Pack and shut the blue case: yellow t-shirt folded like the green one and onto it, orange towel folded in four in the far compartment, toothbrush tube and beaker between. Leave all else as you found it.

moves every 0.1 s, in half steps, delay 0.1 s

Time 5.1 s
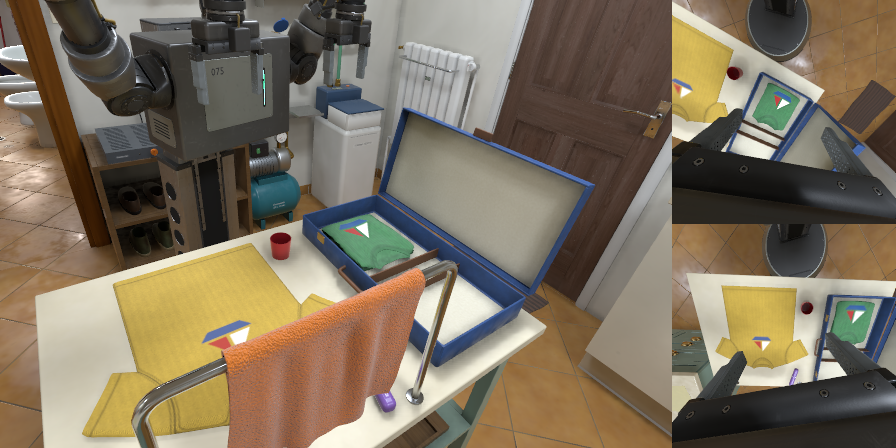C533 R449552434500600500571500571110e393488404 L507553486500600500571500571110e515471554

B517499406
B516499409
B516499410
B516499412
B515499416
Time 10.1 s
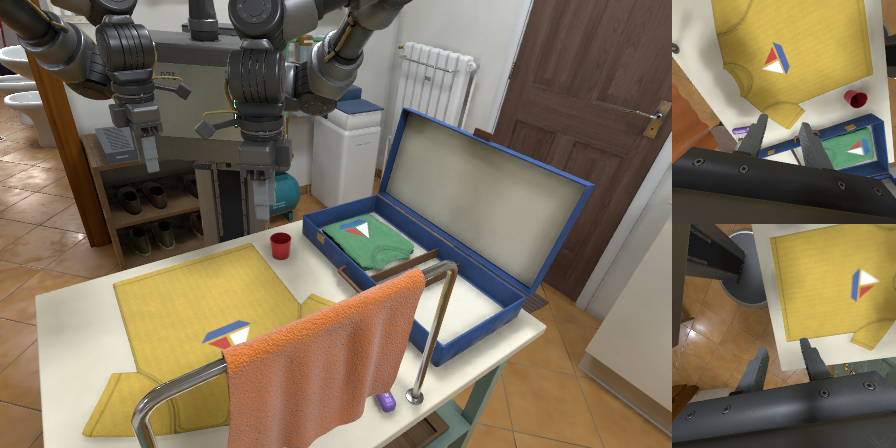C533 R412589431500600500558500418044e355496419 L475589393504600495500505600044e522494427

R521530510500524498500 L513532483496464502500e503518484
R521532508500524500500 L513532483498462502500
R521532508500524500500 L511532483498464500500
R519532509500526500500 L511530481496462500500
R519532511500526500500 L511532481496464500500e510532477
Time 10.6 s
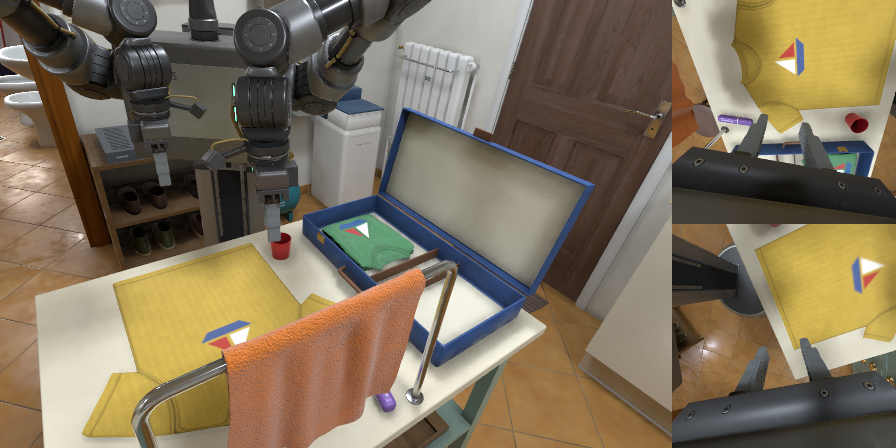C533 R417597433500600500539500408044e363501415 L478597389505600494469507595044e523499423

R519532511500526500500 L511532481496464502500e518542475
R519530509500524500500 L513532483496464502500e516540477
R519532509500526500500 L513532483496464502500
R519532511500526498500 L513532481496464500500
R517532511500526498500 L511532483496464500500
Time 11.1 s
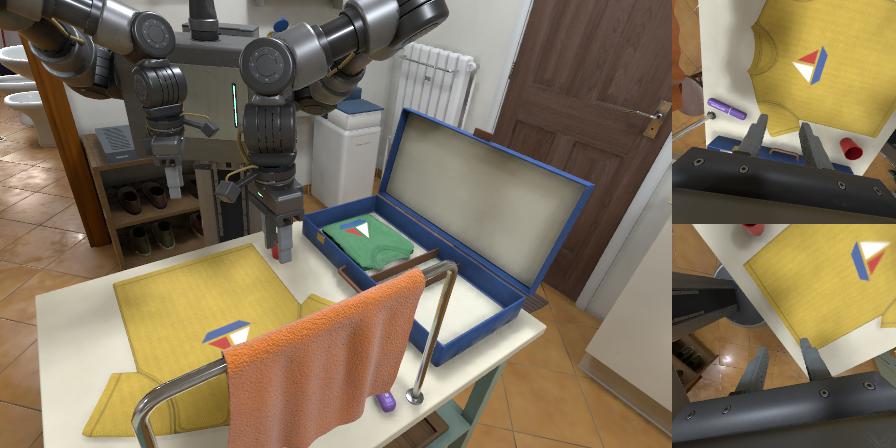C533 R422605436500600500518500402044e373506412 L481605384505600493441509580044e526508417

R517532511500526500500 L511532483496462502500
R517534511500526500500 L511532483496462502500
R517534511500526500500 L513532481496462502500
R517532511500526500500 L513532483496464502500
R515532511500526500500 L511532483494464502500
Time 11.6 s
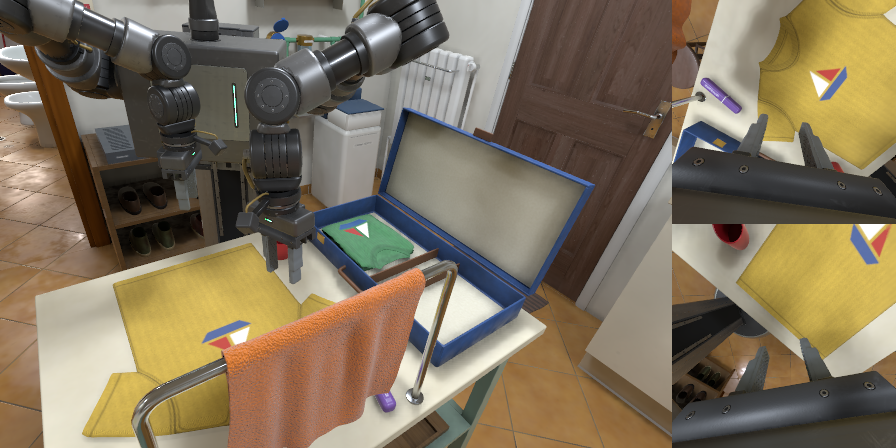C533 R426613438500600500495500400044e381512410 L484613380506599492418510556044e527515414

R515532511500526500500 L511532483494464502500
R515534511500528500500 L511534483496464502500
R515534511500528500500 L513534483496464502500e499524488
R515534509500528498500 L511536483496464502500e499524488
R515536511500528498500 L511534483494462502500e497526488
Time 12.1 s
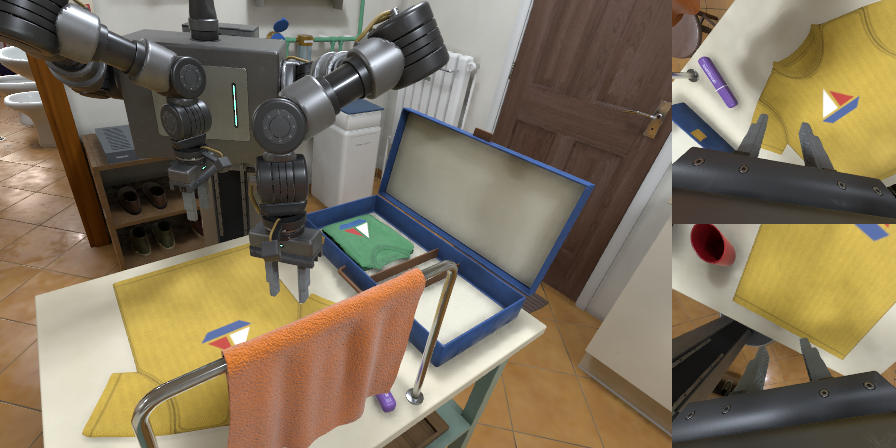C533 R430621441500600500472500404044e389520408 L487621376507599490404510528044e527522411

R515534511500528500500 L511534483494464502500
R515534511500528500500 L511534483494464502500
R515534509500528500500 L513534483496464504500
R515536509500530500500 L511536483496464504500
R513536509500530500500 L511536483494464502500
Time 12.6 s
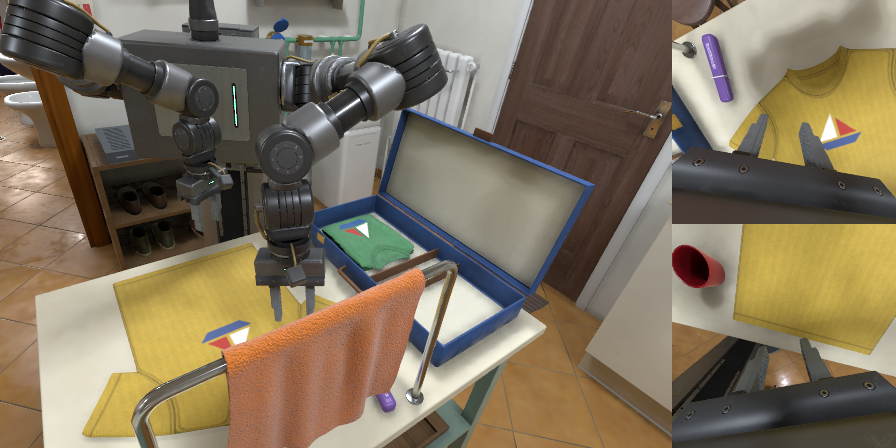C533 R434630443500600500449500414044e396528408 L490630371508599489400507496044e528529408

R513536511498530500500 L509536483494464502500
R513536511498528500500 L511534483494464502500
R513536511500530500500 L511536485494462504500
R513534509500530500500 L511536483494464504500
R513536509500530498500e516550497 L511536483494464504500
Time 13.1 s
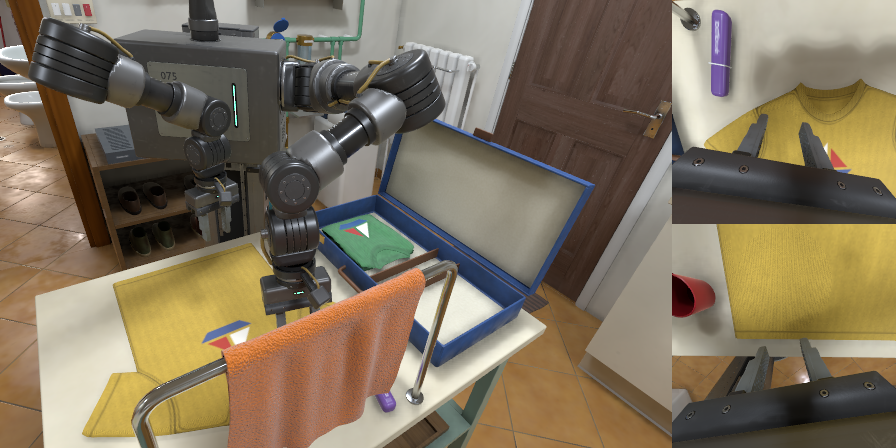C533 R437639446500600500428500430044e403536408 L493639367509599487406504465044e529538406

R511536509500528498500e511562491 L511536483494466502500e506544496
R509530509500524500500e508552493 L509528487496470502500e508540495
R506520506500518500500 L505522492496478502500
R504510504500510500500
R502504502 L500504500498496500500
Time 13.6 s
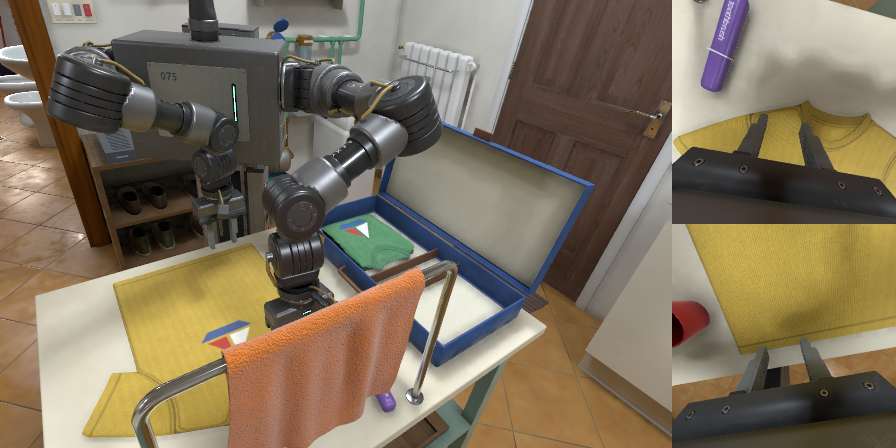C533 R439646447500600500417500444044e405546407 L495646364510598486417500445044e530545405

hold
hold
hold
R500504500 L500506500
R498510502 L500512500
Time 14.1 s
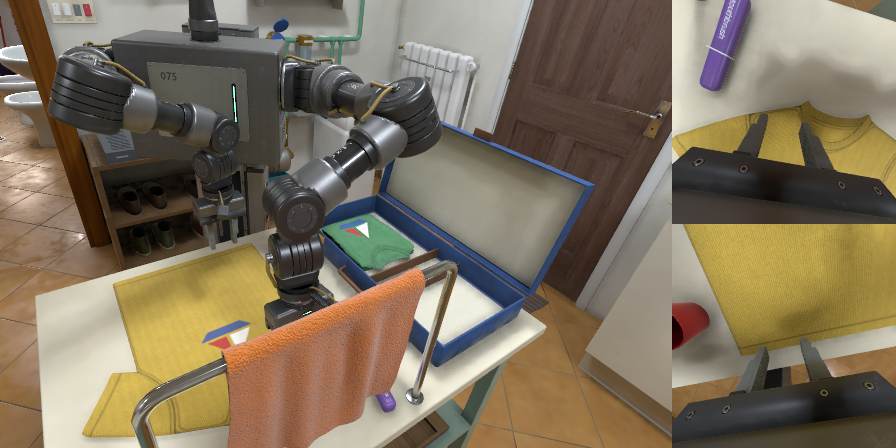C533 R439646447500600500417500445044e405547407 L494646364510598485417500445044e530546405

R498520502 L500520500
R498526502 L500524500
R500528500 L500528500
R500528500e500536498 L500528502
R500524502 L500522500
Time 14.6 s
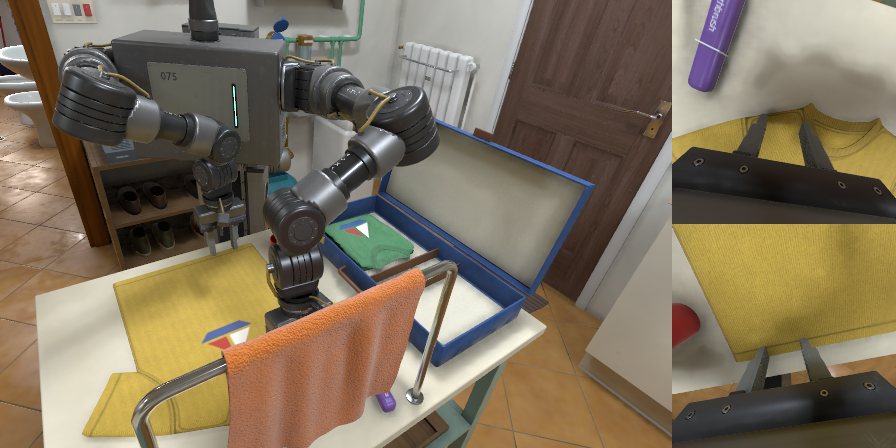C533 R439652448500600500417500445044e406552407 L495652364510598485417500445044e529550404

R500518500 L500514500
L498506500
R500504500
hold
hold
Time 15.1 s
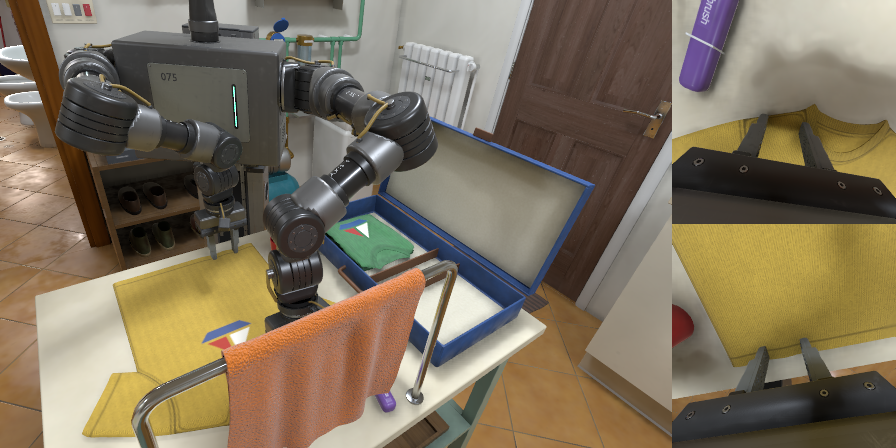C533 R439654448500600500417500445044e406555407 L494654364510598485417500445044e529551404

R500504500500500500497 L500502500500500500497
hold
hold
R500504500500500500497 L500502500502500500497
hold
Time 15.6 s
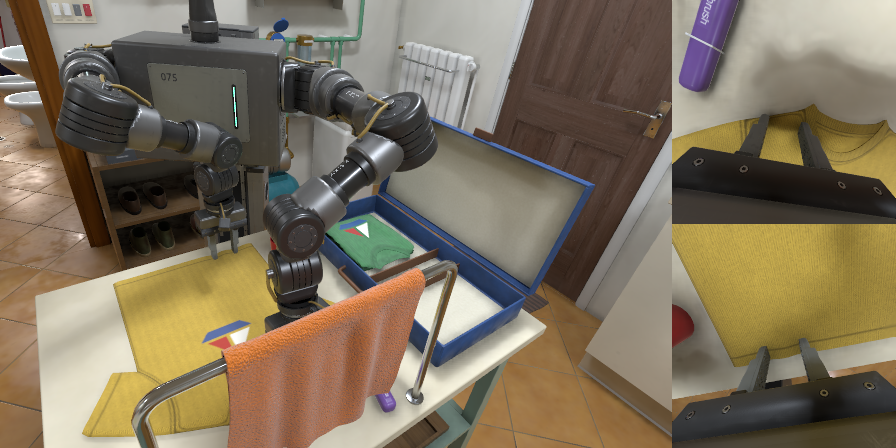C533 R439654448500600500417500445039e406555407 L494654364510598485417500445039e529551404

R498504498500500500497 L500502500500500500497
hold
R498504500500500500497 L502502500500500500497
hold
R500504500500500500497 L502502500500500500497
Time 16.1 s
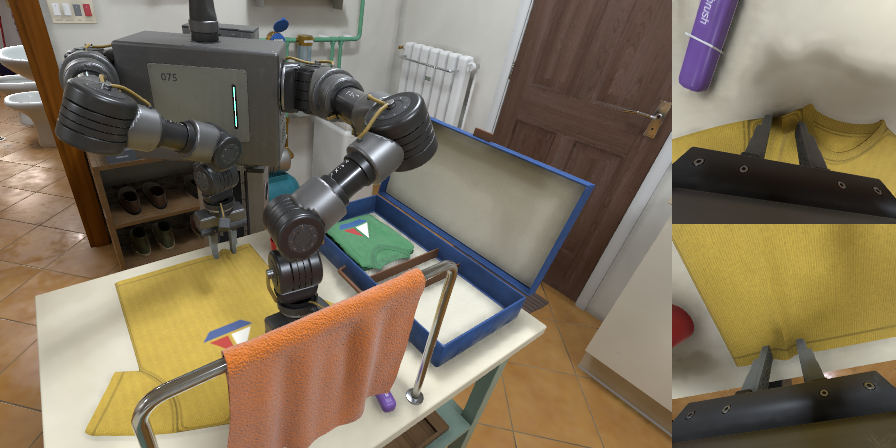C533 R439654448500600500417500445034e406555407 L494654364510598485417500445033e529551404

hold
R500504500500500500497 L500502500500500500497
hold
R498504500500500500497 L500502500500500500497
hold
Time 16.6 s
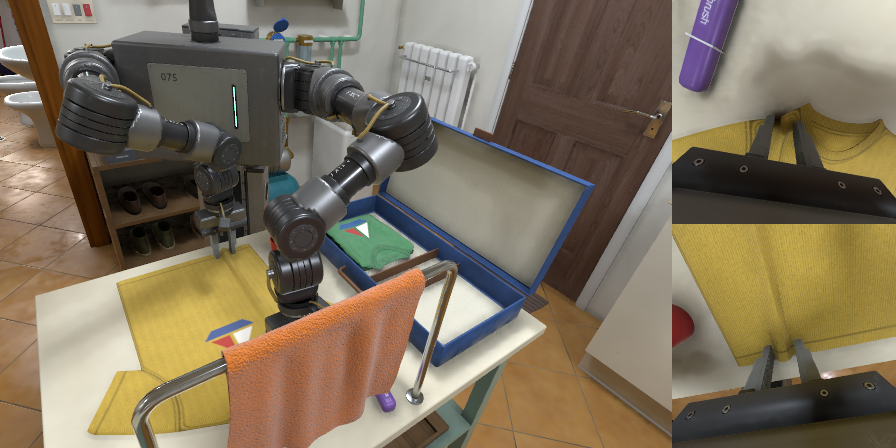C533 R439654448500600500417500445027e406555407 L494654365510598485417500445025e529552404

R498504498500500500497 L500502500500500500497
hold
R500504500500500500497 L500502500502500500497
hold
R500504500500500500497 L500502500500500500497
